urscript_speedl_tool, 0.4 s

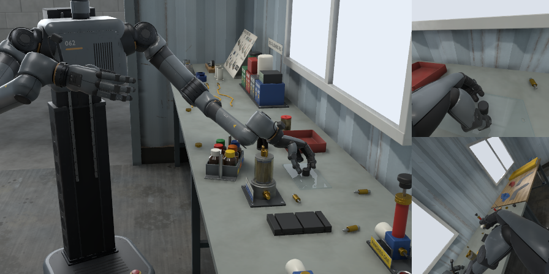R -229 289 1305, 81 22 55, 55 7 -83, 96, tips 17 -13 122, 29 106 123, 6 107 125, -18 107 121. L 342 660 1583, 35 82 -45, -79 0 -61, 42, tips 17 -16 124, 26 -77 125, 6 -73 125, -13 -40 66. Base. Camera 692, 0 33 94, 100 0 0

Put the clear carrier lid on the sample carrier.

speedl(in_tool([0.000, 0.000, 0.000, 0.00, 0.00, 0.00]), a=5) # right
rq_move(0) # right
set_thumb([0.000, 0.000, 0.000]) # right
set_index([0.000, 0.000, 0.000]) # right
set_middle([0.000, 0.000, 0.000]) # right
set_ring([0.000, 0.000, 0.000]) # right
speedl(in_tool([0.000, 0.001, 0.013, 0.00, 0.00, 0.00]), a=5) # left
rq_move(186) # left
set_thumb([0.000, -0.014, 0.000]) # left
set_index([-0.003, 0.022, 0.000]) # left
set_middle([0.000, 0.019, 0.000]) # left
set_ring([0.000, 0.000, 0.000]) # left
set_base([0.000, 0.000, 0.000])
